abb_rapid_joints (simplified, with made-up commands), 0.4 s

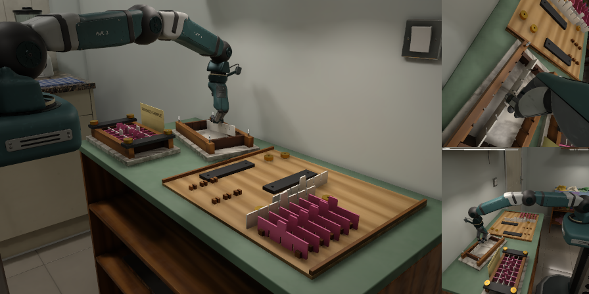R joints -17 77 35 78 125, 700 215 897, 6 53 -85, -34 -79 -51, 0, tips 35 59 114, 19 42 117, 5 40 110. Torso joints 703. Base. Camera -95 -826 1254, 58 74 -33, 78 -62 -1
MoveAbsJ [-17.0,76.7,34.7,78.4,125.5], v10, fine, tool0;
g_MoveTo 0.0;
Set_thumb [35.3,59.3,114.3];
Set_index [19.1,42.2,116.9];
Set_middle [5.3,40.0,109.5];
Set_torso [703.2];
Set_base [0.0,0.0,0.0];

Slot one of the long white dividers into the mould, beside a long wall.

MoveAbsJ [-17.1,77.2,33.6,79.1,125.7], v20, fine, tool0;
Set_thumb [30.5,63.5,112.3];
Set_index [19.6,41.2,116.4];
Set_middle [4.9,39.6,109.9];
